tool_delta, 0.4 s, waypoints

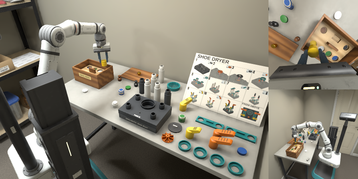R -239 593 1276, 1 100 0, -100 1 -10, 37. Base. Camera 752, -2 55 83, 100 4 0

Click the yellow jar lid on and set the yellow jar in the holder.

R500500550500500500488 B500500500
